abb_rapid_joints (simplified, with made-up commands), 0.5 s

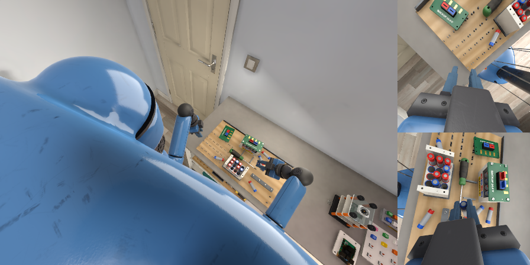R joints -1 1 102 34 -94 -106, 465 -85 118, 11 56 -82, 91 28 31, 17. L joints 28 -8 124 20 -111 -72, 378 294 156, 20 -25 -95, -79 -61 0, 30. Torso joints 766. Base. Camera 79 43 874, 36 32 -88, 66 -75 0
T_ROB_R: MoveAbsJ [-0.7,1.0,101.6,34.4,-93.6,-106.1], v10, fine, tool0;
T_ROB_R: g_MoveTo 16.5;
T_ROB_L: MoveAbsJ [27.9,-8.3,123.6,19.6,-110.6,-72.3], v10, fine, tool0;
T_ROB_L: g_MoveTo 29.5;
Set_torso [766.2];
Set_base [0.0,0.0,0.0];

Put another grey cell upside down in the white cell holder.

T_ROB_R: MoveAbsJ [2.9,1.1,93.4,62.6,-101.6,-93.5], v300, fine, tool0;
T_ROB_R: g_MoveTo 0.0;
Set_base [0.0,-0.1,0.0];
